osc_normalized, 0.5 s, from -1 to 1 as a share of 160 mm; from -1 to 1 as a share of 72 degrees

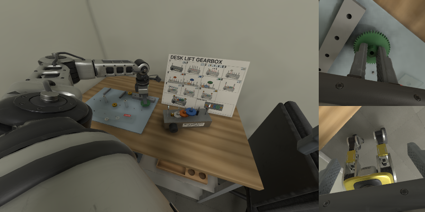R 300 -100 324, 0 0 -100, 0 -100 0, 110. L 386 468 50, 0 0 -100, -64 -77 0, 16. Base. Head 45 43. Camera 99 59 466, 52 52 -68, 71 -71 0

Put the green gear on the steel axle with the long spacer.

[0.000, 0.000, 0.000, 0.000, 0.000, 0.000, -1.00, 0.167, -0.397, 0.440, 0.000, -0.002, -0.008, 1.00, 0.000, 0.000, 0.000, 0.000, 0.000]
